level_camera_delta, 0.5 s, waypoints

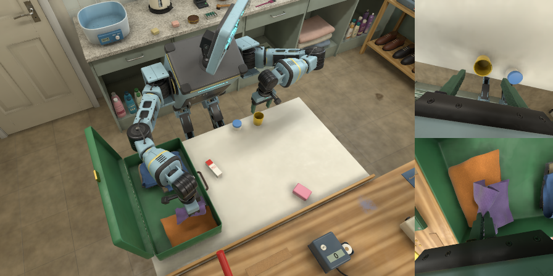R -99 1122 436, 4 100 -7, -42 8 90, 4. L 243 1113 983, -4 100 6, -90 -1 -43, 80. Base. Camera 1240, -2 81 58, 100 3 0

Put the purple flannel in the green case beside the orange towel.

R511518472495500497496 L500500500
